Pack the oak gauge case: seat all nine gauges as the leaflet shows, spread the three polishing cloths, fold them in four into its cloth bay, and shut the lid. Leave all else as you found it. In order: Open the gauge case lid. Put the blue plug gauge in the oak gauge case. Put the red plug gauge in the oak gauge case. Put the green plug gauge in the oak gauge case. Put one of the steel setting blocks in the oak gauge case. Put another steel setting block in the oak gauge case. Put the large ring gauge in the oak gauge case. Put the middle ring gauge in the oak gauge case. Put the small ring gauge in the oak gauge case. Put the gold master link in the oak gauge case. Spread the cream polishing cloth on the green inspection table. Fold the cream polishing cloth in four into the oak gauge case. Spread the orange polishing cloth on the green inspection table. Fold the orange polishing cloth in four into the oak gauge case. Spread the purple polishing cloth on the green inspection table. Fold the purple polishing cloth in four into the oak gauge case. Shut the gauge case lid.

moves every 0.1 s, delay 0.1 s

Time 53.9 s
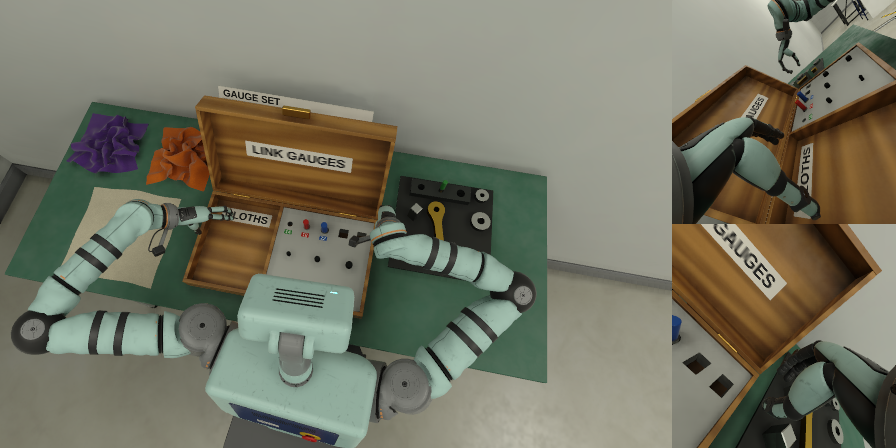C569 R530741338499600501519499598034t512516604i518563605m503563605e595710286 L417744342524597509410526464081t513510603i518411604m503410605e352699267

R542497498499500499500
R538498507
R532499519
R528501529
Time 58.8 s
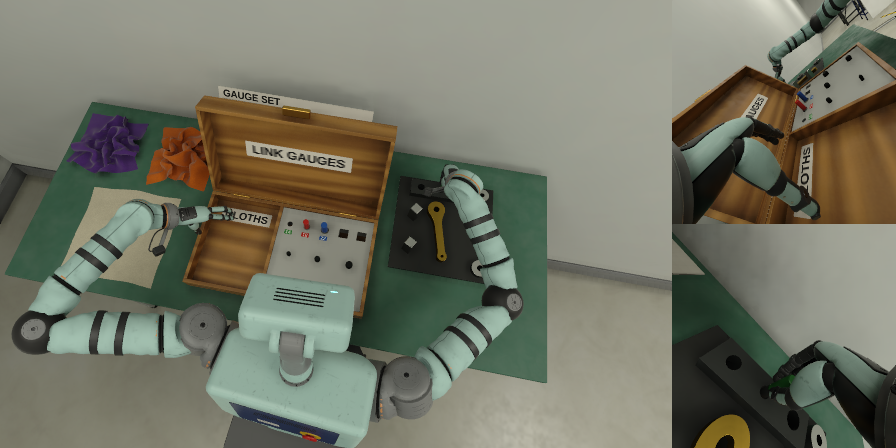C569 R578761379500600500519500598007t513530604i518549605m503550605e596732286 L417744342524597509410526464081t513510603i518411604m503410605e352699267

Rt501512496i499491497
R500497499
R500495499
R500492498
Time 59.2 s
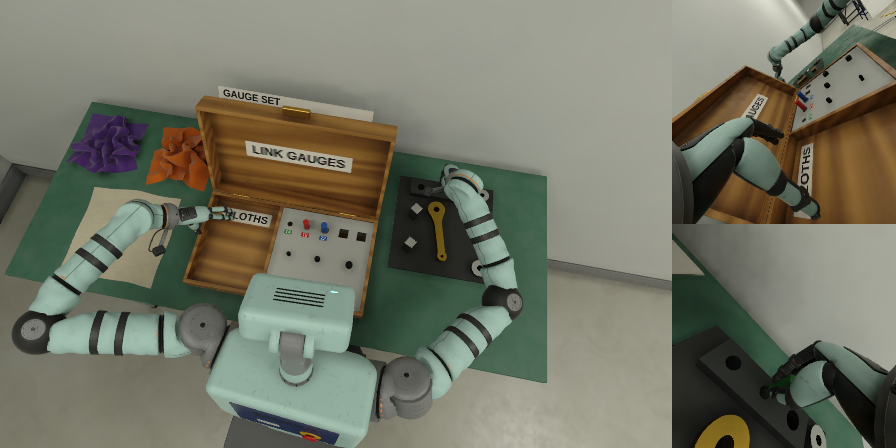C569 R578760379500600500519500598006t512531604i518548605m503550605e596732286 L417744342524597509410526464081t513510603i518411604m503410605e352699267

R500489498
R500487499
R500485499
R500484499
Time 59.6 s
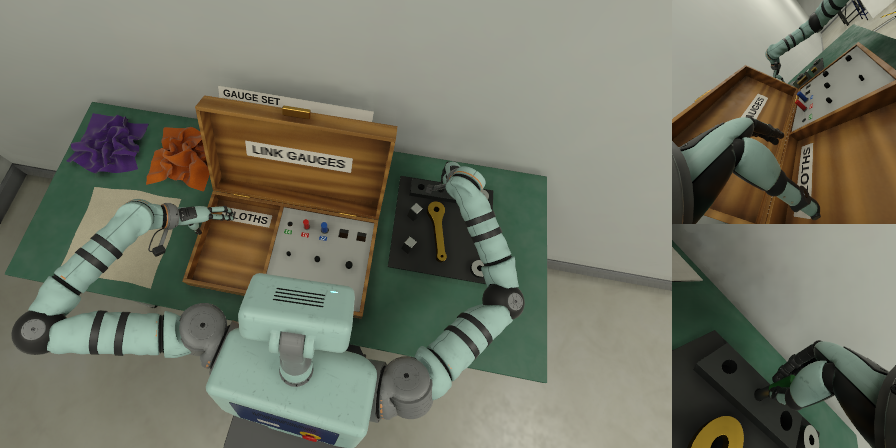C569 R578756379500600500519500598006t512531604i518548605m503550605e596730287 L417744342524597509410526464081t513510603i518411604m503410605e352699267

R501483498
R501480498
R501474498
R498471494
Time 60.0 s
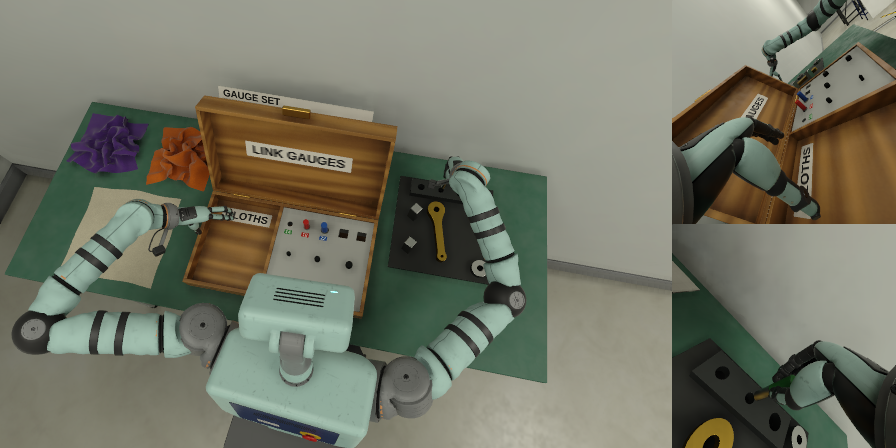C569 R578748378500600500519500598006t512531604i518548605m503550605e595726287 L417744342524597509410526464081t513510603i518411604m503410605e352699267

R491473485
R484479476
R478488467
R474494463
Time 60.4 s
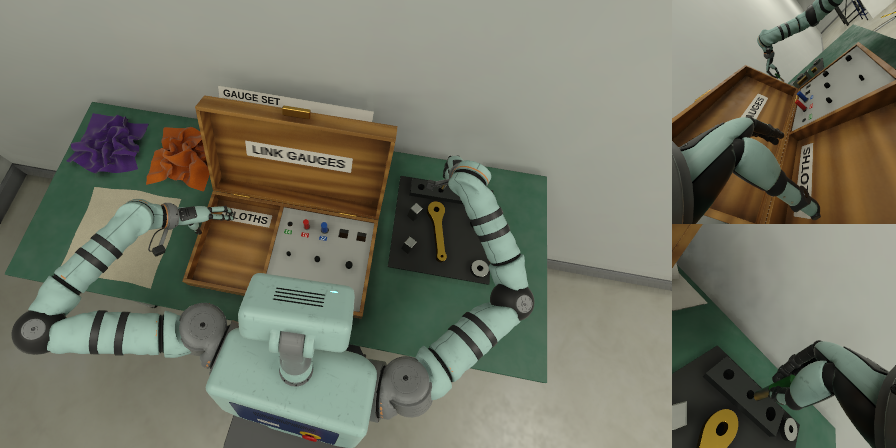C569 R573738371500600500519500598006t512531604i518548605m503550605e597721285 L417744342524597509410526464081t513510603i518411604m503410605e352699267

R473496462m501495498
R473496461
R473496461
R472496462
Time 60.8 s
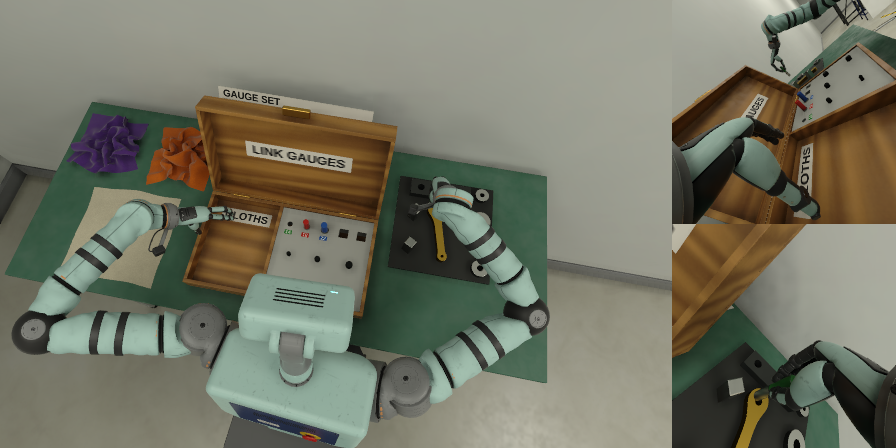C569 R561737354500600501519499598006t512531604i518548605m503550605e602717277 L417744342524597509410526464081t513510603i518411604m503410605e352699267

R472496462
R470496468
R465497479
R459498491
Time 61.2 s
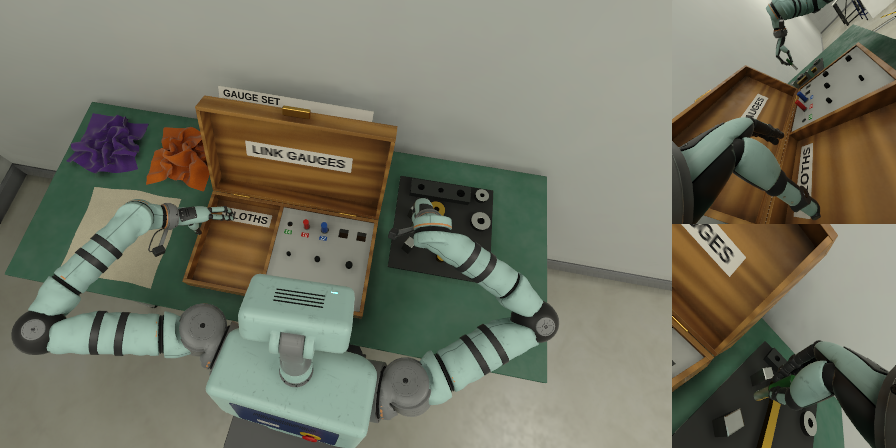C569 R548736340500600501519499598006t512530604i518548605m503550605e603711273 L417744341524597509410526464081t513510603i518411604m503410605e352699267

R456498499e476493535
R454498503e471492537
R454499504e469492535
R454499503
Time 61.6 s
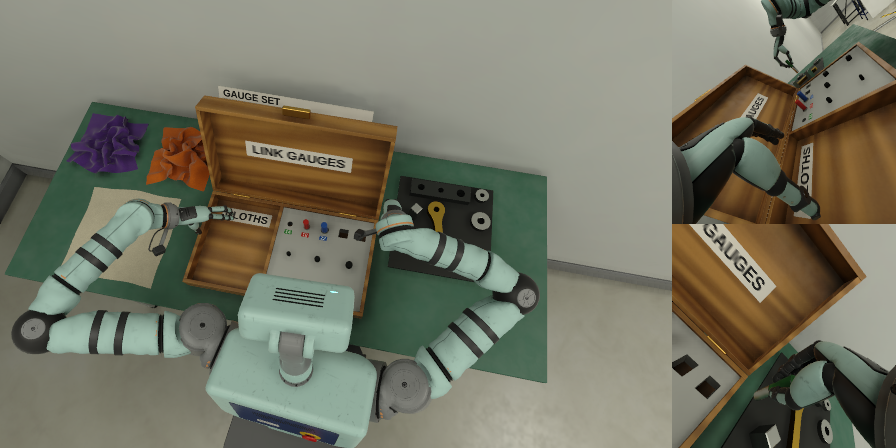C569 R529736341500600500519500598006t512530604i518548605m503550605e593707287 L417744342524597509410526464081t513510603i518411604m503410605e352699267

R455499503
R455498504
R455498504
R455498504e460494522
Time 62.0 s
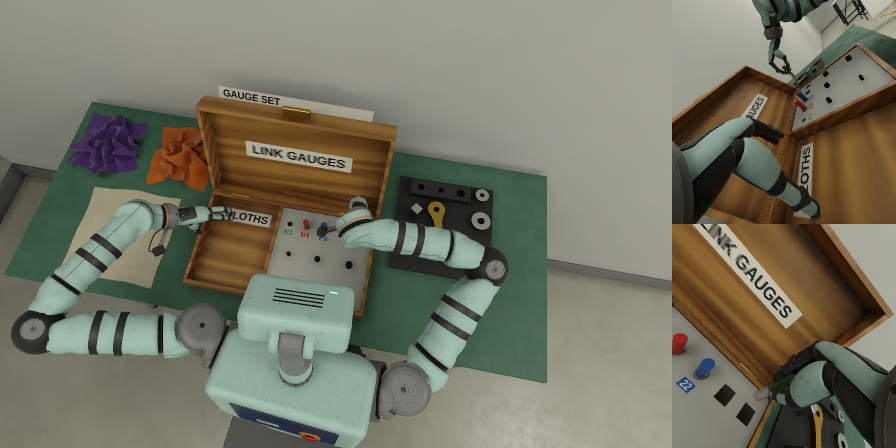C569 R508736343500600499519501598006t512530604i518548605m503550605e578701299 L417744342524597509410526464081t513510603i518411604m503410605e352699267

R455498504e458496520
R455498504e459498517
R455499504e457498514
R456498504e456498511
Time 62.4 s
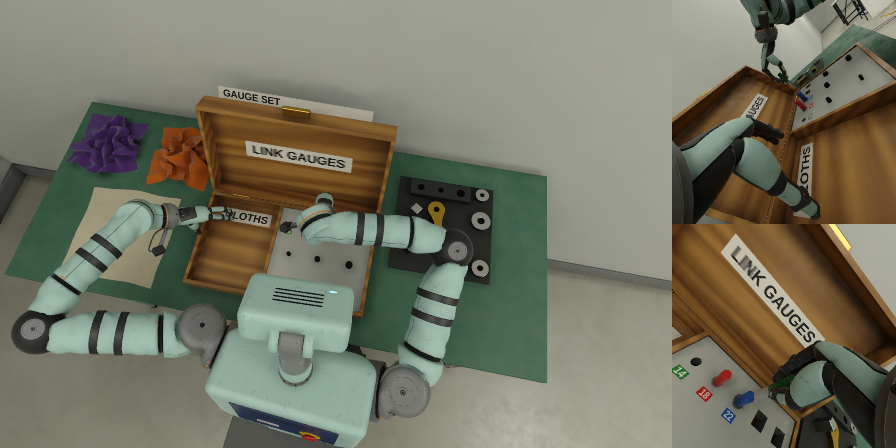C569 R488736345501600499519501598006t512530604i518548605m503550605e559698308 L417744342524597509410526464081t513510603i518411604m503410605e352699267

R456499504e457502509
R460506505e460508508
R469516508e470515507
R480523508t503512496m500495497e480521507
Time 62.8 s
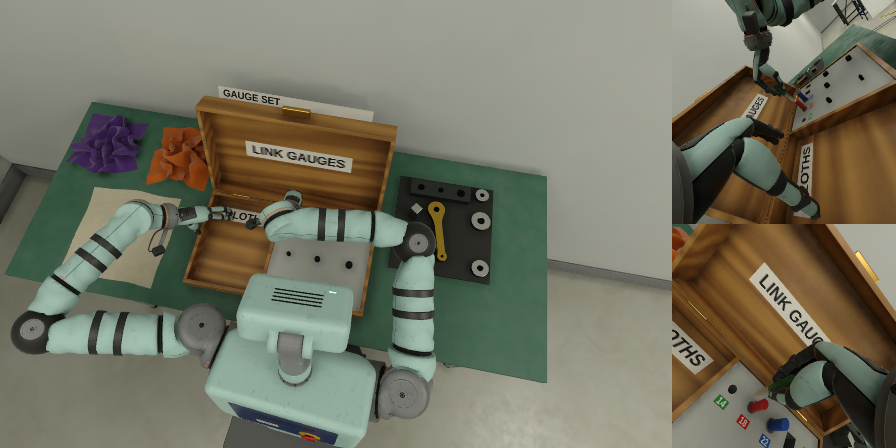C569 R469738348501600499519501598006t512530604i518548605m503550605e540698312 L417744342524597509410526464081t513510603i518411604m503410605e352699267

R491524505e490521506
R498520501e497519505
R500512499e499512503
R501505499
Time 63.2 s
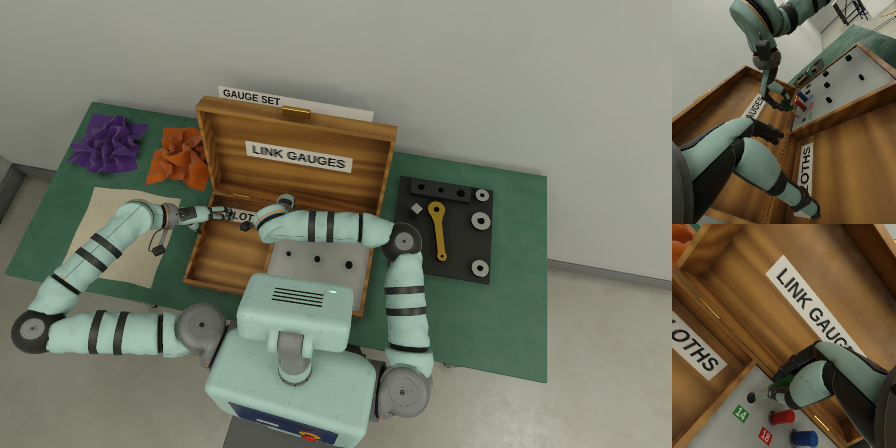C569 R465748350500600500519500598006t514530604i518548605m503549604e534705314 L417744342524597509410526464081t513510603i518411604m503410605e352699267

hold
hold
Rt500512495
hold
hold
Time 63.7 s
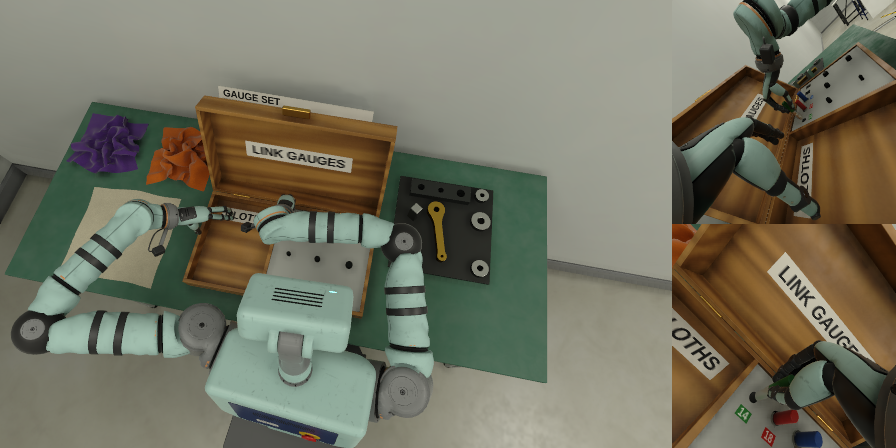C569 R465749350500600500519500598006t514530604i518548605m503549604e535706314 L417744342524597509410526464081t513510603i518411604m503410605e352699267

R500499498
R500499498500500501500
R501499498
R501500498501500502500
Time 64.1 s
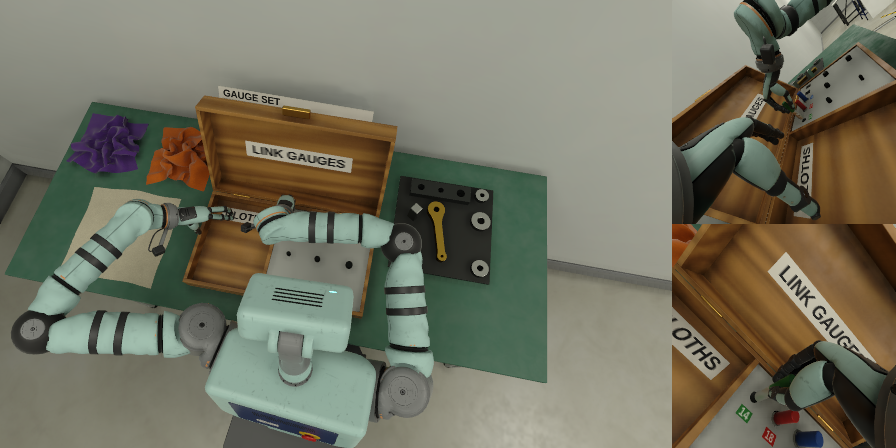C569 R464750350499600500519500598006t513530604i518548605m503549604e535707314 L417744342524597509410526464081t513510603i518411604m503410605e352699267

R501500498501500503500
R501500498500500503500
R500502498
R500504498
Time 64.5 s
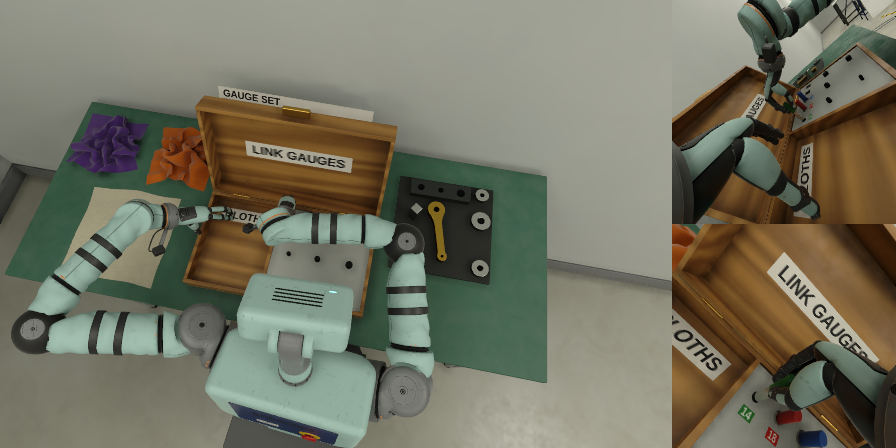C569 R464750350496600500519500598006t513530604i518548605m503549604e536708315 L417744342524597509410526464081t513510603i518411604m503410605e352699267

R501504498
R501502499
R501501499
hold
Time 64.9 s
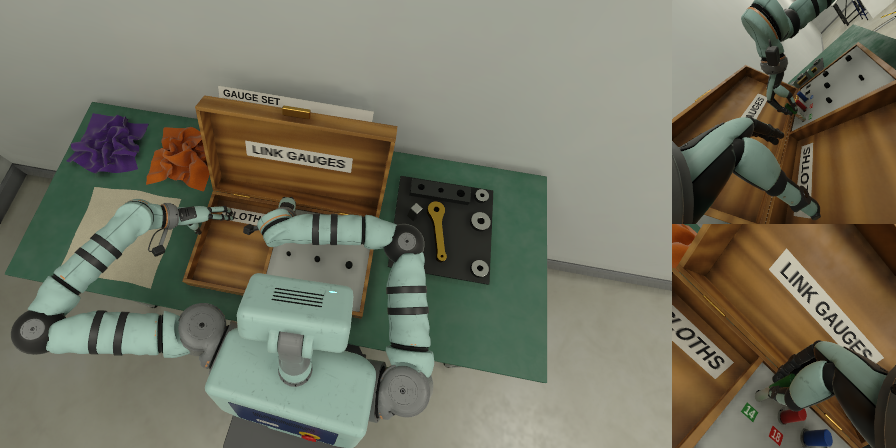C569 R464752350496600500519501598005t513531604i518548605m503549604e536709315 L417744342524597509410526464081t513510603i518411604m503410605e352699267

hold
R500499499
R500497499t500511497
hold
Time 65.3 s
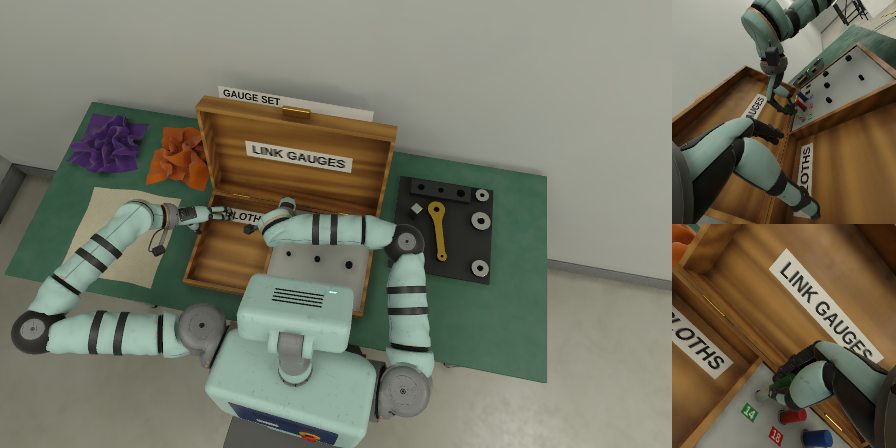C569 R464752350496600500519501598005t513531604i518548605m503549604e536709315 L417744342524597509410526464081t513510603i518411604m503410605e352699267

R501498499
R501499499
R501501499
R501502499
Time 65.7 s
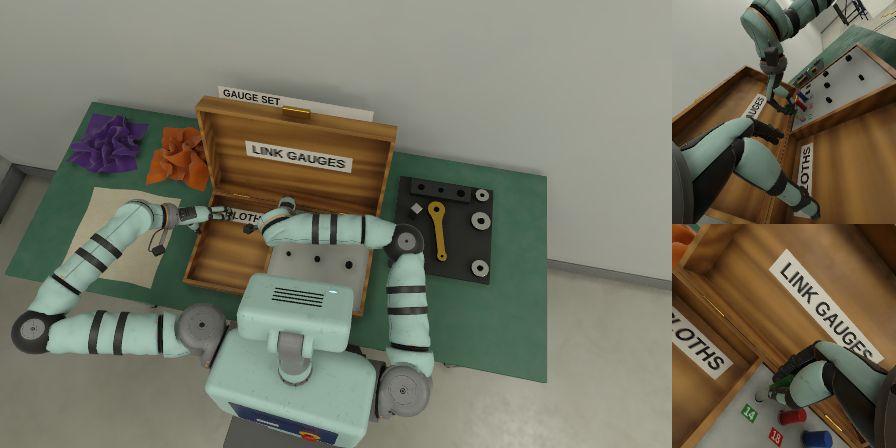C569 R464752350496600500519501598006t513530604i518548605m503549604e536709315 L417744342524597509410526464081t513510603i518411604m503410605e352699267

R500502498
R500501498
hold
hold
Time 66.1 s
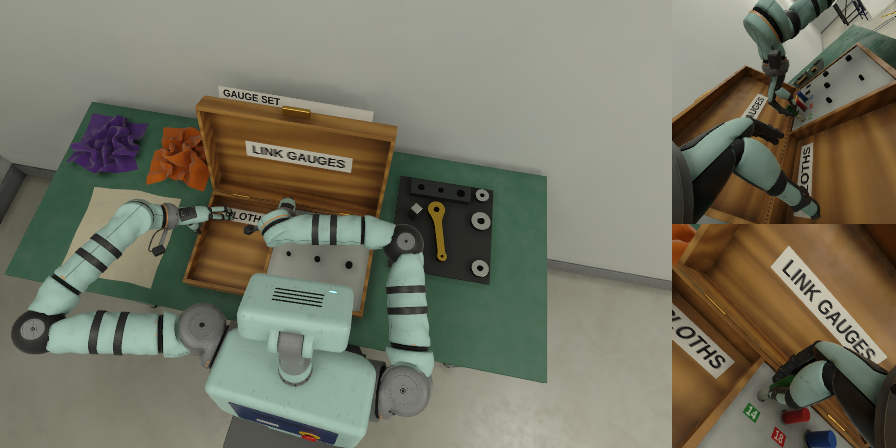C569 R464753350496600500519501598006t513530604i518548605m503549604e536710315 L417744342524597509410526464081t513510603i518411604m503410605e352699267

R501500499
R501501499
R501502498
R501503498
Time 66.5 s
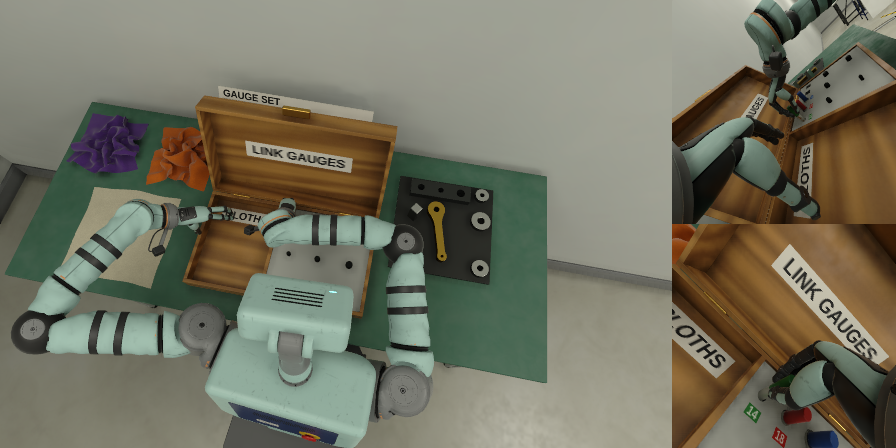C569 R464754350496600500519501598006t513530604i518548605m503549604e536710315 L417744342524597509410526464081t513510603i518411604m503410605e352699267

R501505499
R500507499
R500507499
R501506499
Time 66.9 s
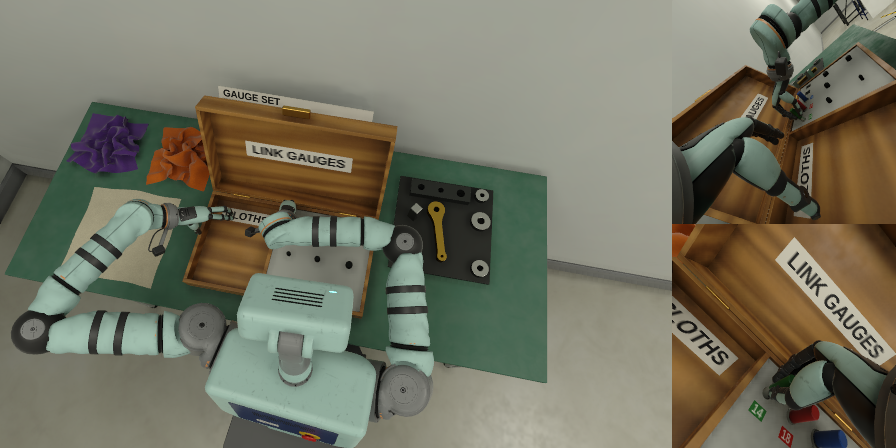C569 R464758350496600500519501598006t513530604i518548605m503549604e536712315 L417744342524597509410526464081t513510603i518411604m503410605e352699267

R501505499
R501504499
R501502499
Rt500512496m501496499
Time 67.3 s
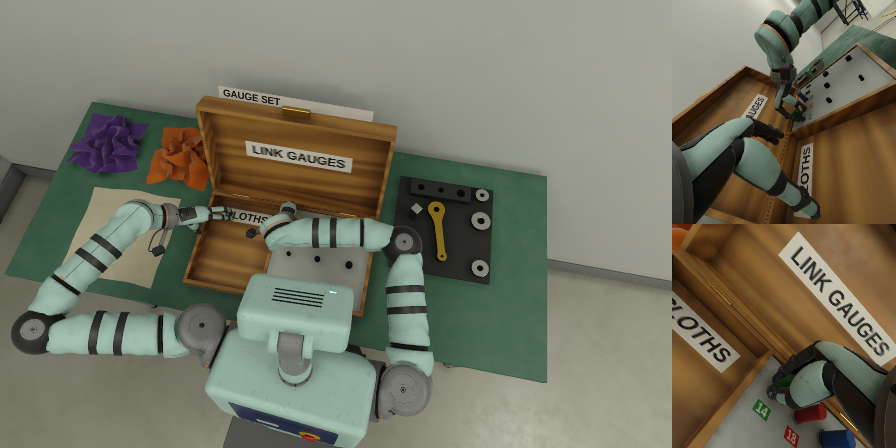C569 R464760350496600500519500598006t513530604i518548605m503549604e536714316 L417744341524597509410526464081t513510603i518411604m503410605e352699267

R501502499
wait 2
R501500499t500506498i500496498m500498499
R501498499t500501500i500500501m499500500
Rt500499500i500501500m500501500
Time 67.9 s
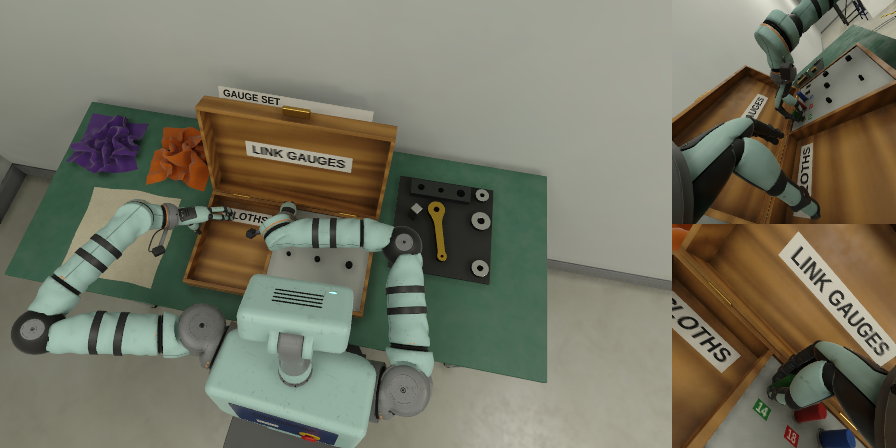C569 R464760350496600500519501598006t513530604i518548605m503549604e536714316 L417744342524597509410526464081t513510603i518411604m503410605e352699267

Rt500498500i500502500m500502500
Rt500498500m501502500
Rt500498500i500503500m500503500
Rt500491500i500509500m500509500
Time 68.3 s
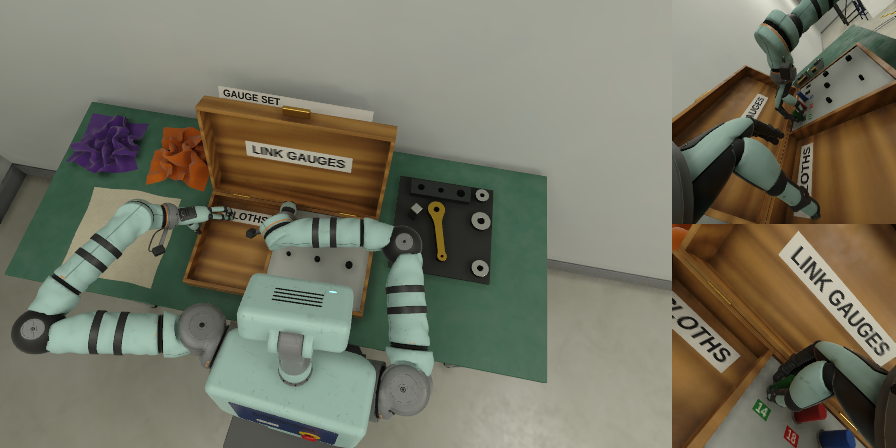C569 R464760350496600500519501598011t513528605i518550605m504552605e536714316 L417744342524597509410526464081t513510603i518411604m503410605e352699267

Rt500486500i500514500m500514501
Rt500483500i500517500m500517501
Rm500511500
Rm500505500
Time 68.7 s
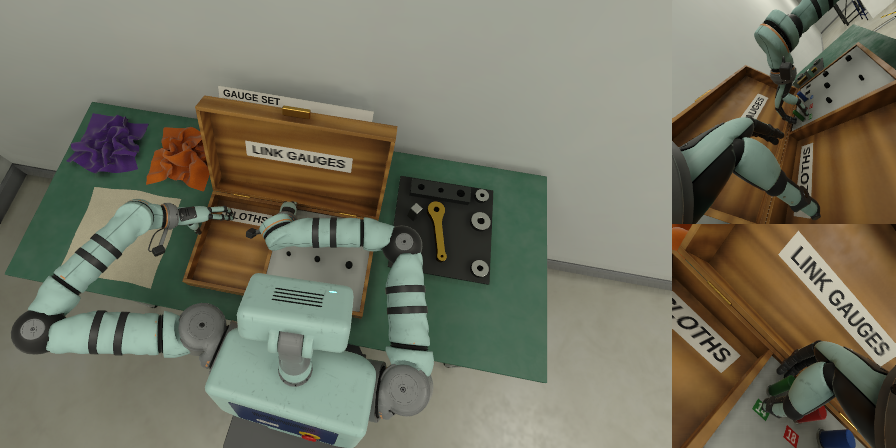C569 R464760350496600500519501598040t513513605i518565605m503567606e536714316 L417744342524597509410526464081t513510603i518411604m503410605e352699267

R501496499
R501490499
R501483498
R501475498
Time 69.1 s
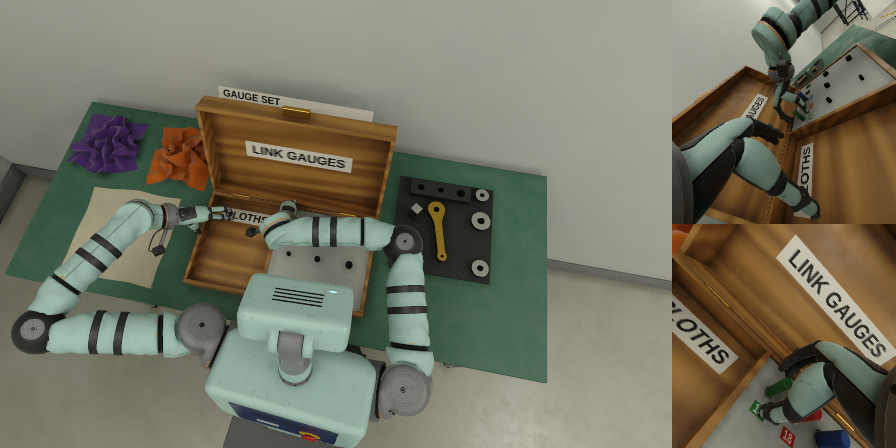C569 R464757350496600500519501598048t513509605i518569605m503570605e536713315 L417744342524597509410526464081t513510603i518411604m503410605e352699267

R504471498e502489498
R512472496500498500500e513489497
R524477494500495500500e524493497
R535486491500493500500
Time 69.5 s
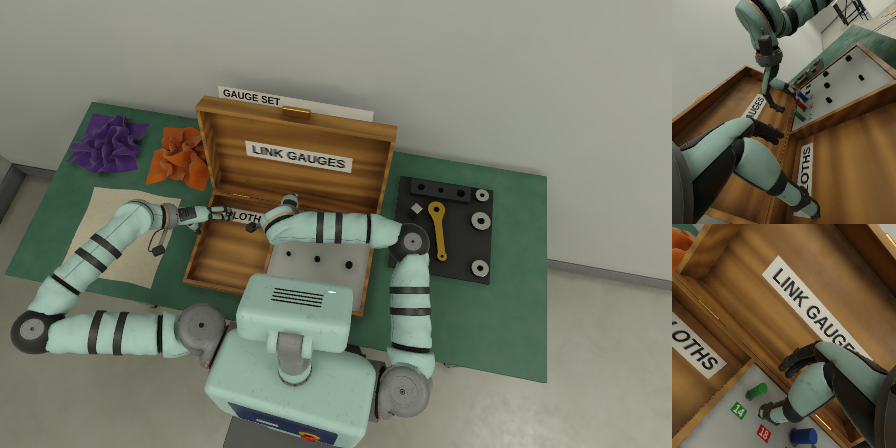C569 R468746349496600500516500599048t513509605i518569605m503570605e539706314 L417744342524597509410526464081t513510603i518411604m503410605e352699267

R542495489500492499500
R545498489500491499500
R546498489500491499500
R546497489500491499500e546517484
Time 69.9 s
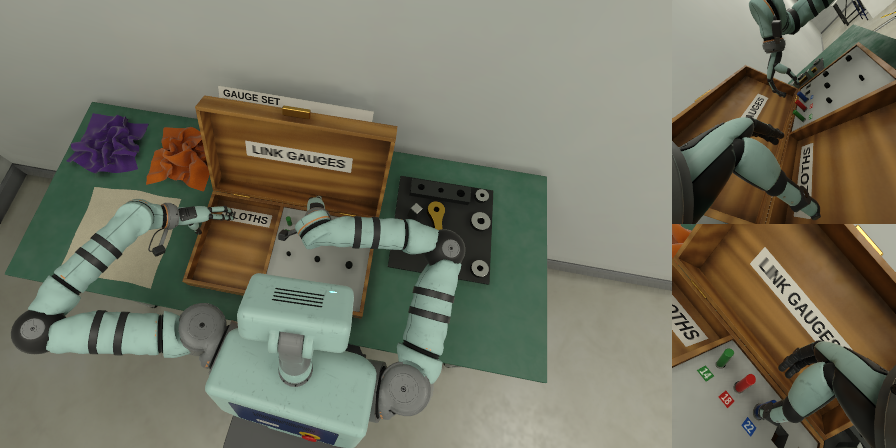C569 R486744345496600501504500600048t513509605i518569605m503570605e558708311 L417744342524597509410526464081t513510603i518411604m503410605e352699267

R545498489500491498500
R545499489499491498500
R545498489499491499500
R546498489500491499500
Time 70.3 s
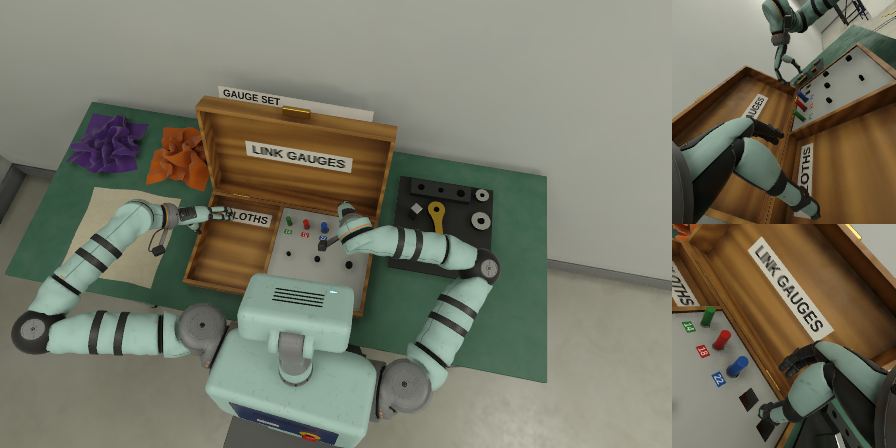C569 R506743341497600500490500599048t513509605i518569605m503570605e579714302 L417744342524597509410526464081t513510603i518411604m503410605e352699267

R546498489500491498500e538517466
R546498489499491498500e534516464
R545499490499490499500e530514462
R544501491500490499500e527514460
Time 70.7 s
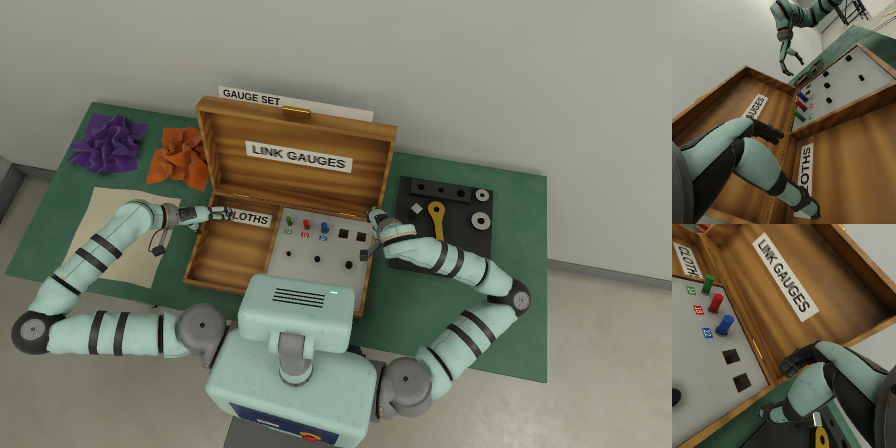C569 R526743336499600500476500597048t513509605i518569605m503570605e596720287 L417744342524597509410526464081t513510603i518411604m503410605e352699267

R542504492500489499500
R538509494500487499500
R532513496500487499500
R525512498500489499500
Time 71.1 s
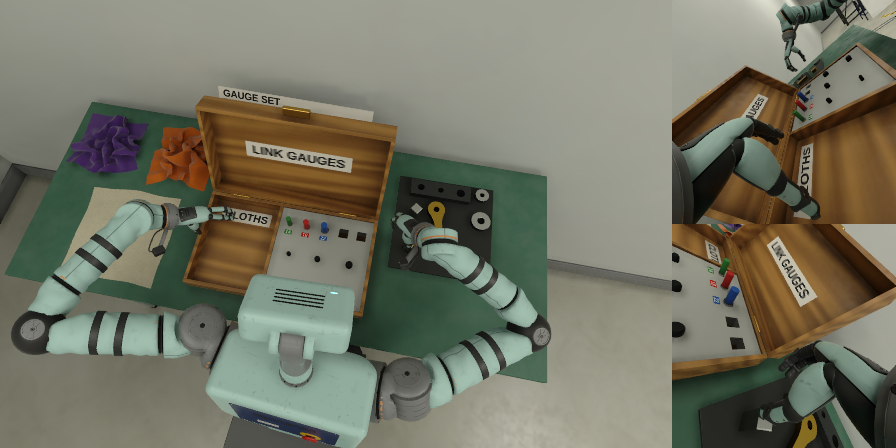C569 R543746334500600500458499591048t513509605i518569605m503570605e606726270 L417744341524597509410526464081t513510603i518411604m503410605e352699267

R517509499500492499500
R510505499499495500500
R505502499
hold
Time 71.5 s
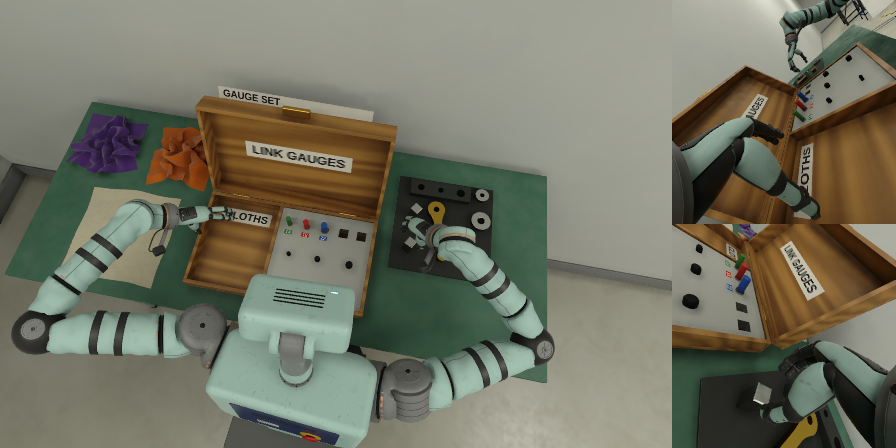C569 R550750334500600500449500586048t513509605i518569605m503570605e608730262 L417744342524597509410526464081t513510603i518411604m503410605e352699267

hold
R500500499500499500500t500502500i499498500m500498500
R500501499500497500500t500503500m500499500
R500501499500496500500t500508500i499495500m500497500
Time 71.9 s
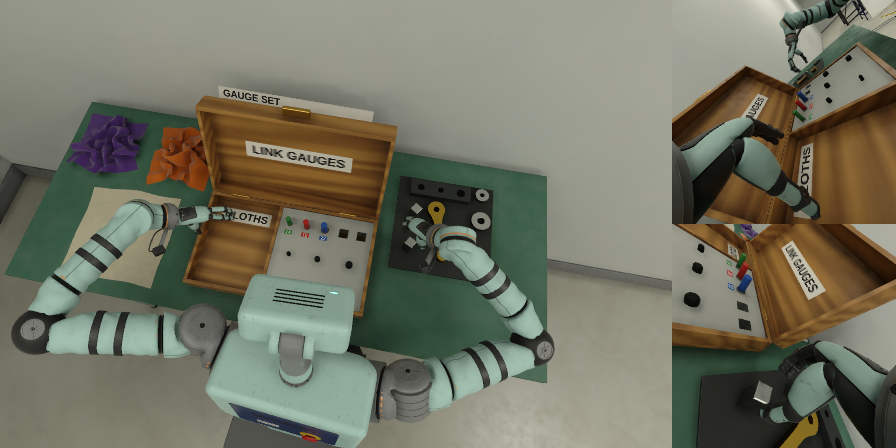C569 R550751334500600500448500585047t513509605i518568605m503569605e608731262 L417744342524597509410526464081t513510603i518411604m503410605e352699267

R501502499501495500500t500501500i500499500m500499500
R501503499501493500500t500506499i500496499m500497499
R500503499500492500500t500498500i500501500m500499500
R500504499500492500500
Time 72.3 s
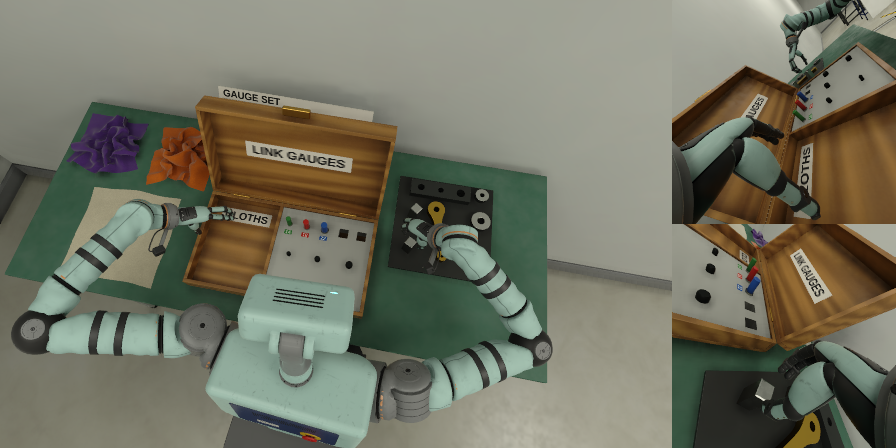C569 R550752334500600500440500580039t513514604i517565605m503566605e608733262 L417744342524597509410526464081t513510603i518411604m503410605e352699267

R501504499500492500500t500497500
R501504499500492500500
R501505499500492500500
R500508499500493500500e497512503
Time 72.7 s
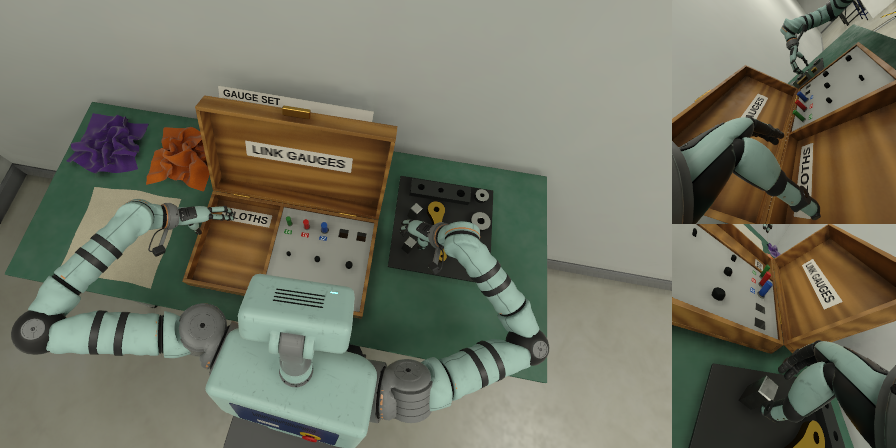C569 R550755334500600500430500572042t513512604i517567605m503566605e608735263 L417744342524597509410526464081t513510603i518411604m503410605e352699267

R500511499500496499500e497513503
R500512499500498500500
R501511499500499500500
R500507499
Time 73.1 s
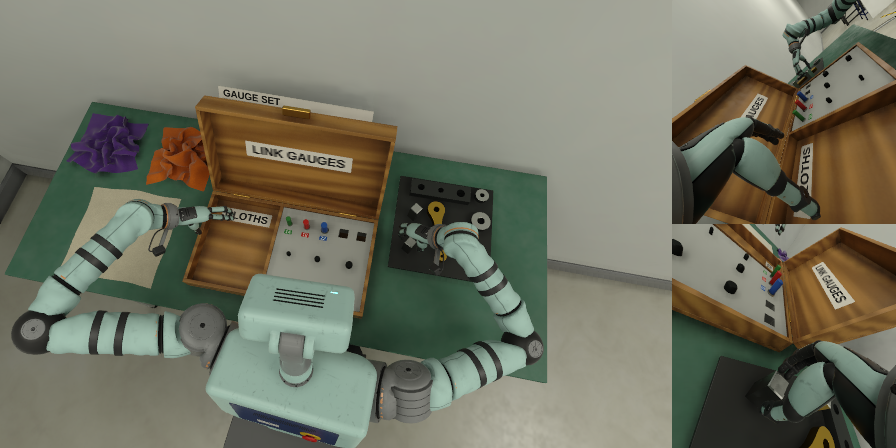C569 R551760334500600500426500567042t513512604i517567605m503566605e607740263 L417744342524597509410526464081t513510603i518411604m503410605e352699267

R500504498
hold
R500499499
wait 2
Rt500503500i500497500m500497500
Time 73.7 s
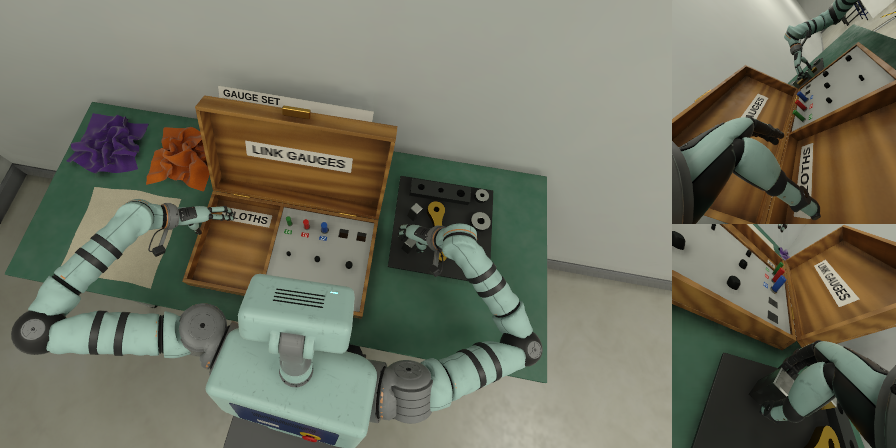C569 R551762334500600500426500567042t513512604i517567605m503566605e607742262 L417744342524597509410526464081t513510603i518411604m503410605e352699267

Rt500509500i500492500m500491500
Rt500512500i500488500m500488500
Rt500512500i500489500m500489500
Rt500504499i500497499m500499499
Rt501509497i500495498m500499498
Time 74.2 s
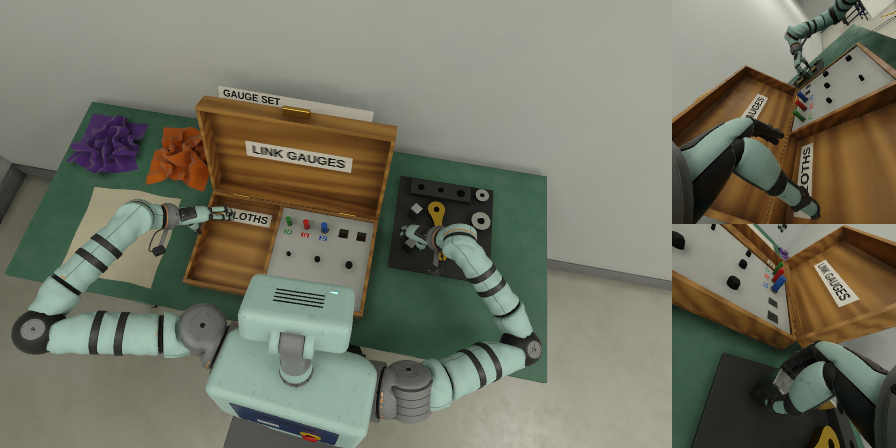C569 R551762334500600500426500567023t513521605i517557606m503556606e607742262 L417744342524597509410526464081t513510603i518411604m503410605e352699267

Rt502517494i500491496m500496497
Rt502517495i500489497m500494498
Rt501518494i500487496m500492498
hold
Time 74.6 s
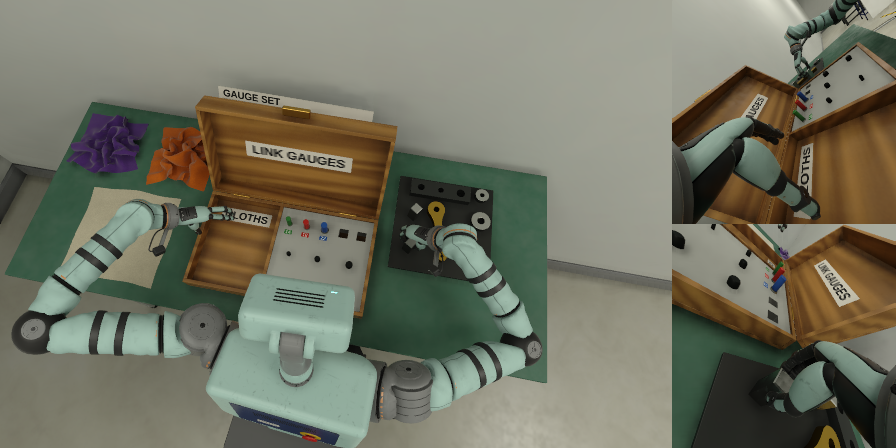C569 R551762334500600500426500567020t513524604i518556605m503557605e607742262 L417744342524597509410526464081t513510603i518411604m503410605e352699267

Ri499486496
hold
hold
R500495499
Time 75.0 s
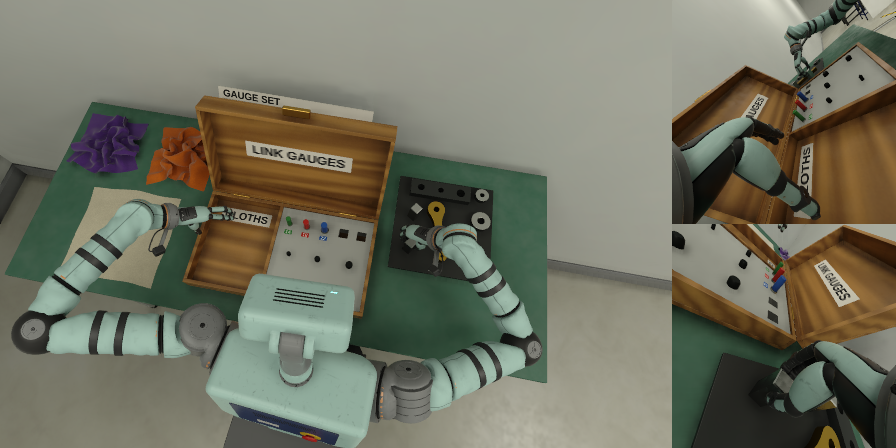C569 R551762334500600500426500567020t513524604i517556605m503556605e607742262 L417744342524597509410526464081t513510603i518411604m503410605e352699267

R500492499
R500487499
R500483499
R499482499500502500500
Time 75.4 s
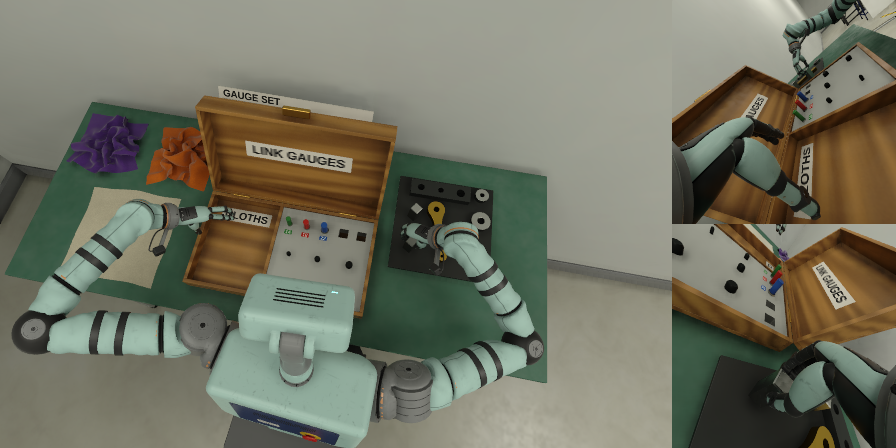C569 R551759334500600500426500567020t513523604i517556605m503556605e607740263 L417744342524597509410526464081t513510603i518411604m503410605e352699267

R499483499500505500500
R498479498500508500500
R496476498500510500500
R491480500501512500500
